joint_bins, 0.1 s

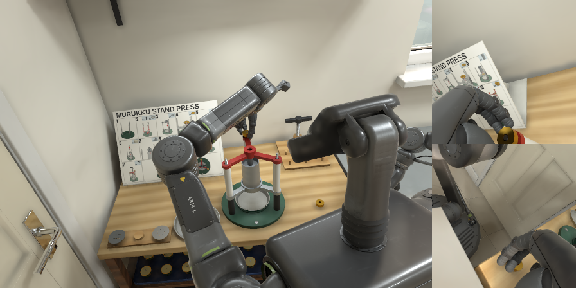R joints 68 100 -71 125 126 -71 -85, 262 -338 57, 0 0 -100, -18 98 1, 44, tips 15 17 124, 23 76 125, 6 76 125, -10 40 66, -21 39 59. L joints 114 4 -84 74 67 -93 76, 583 -50 248, 0 0 -100, -99 -16 0, 23, tips 14 -28 125, 24 -66 126, 6 -65 126, -10 -40 66, -22 -39 59. Torso joints 199. Base. Camera -173 287 794, 78 -23 -58, -36 -93 -11

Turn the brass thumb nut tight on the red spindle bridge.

128 128 128 128 128 128 128 117 128 128 128 128 128 128 128 128 128 128 128 128 128 128 128 128 127 128 127 128 127 130 15 129 121 125 128 131 127 128 131 127 128 128 127 128 128 127 128 128 128 128
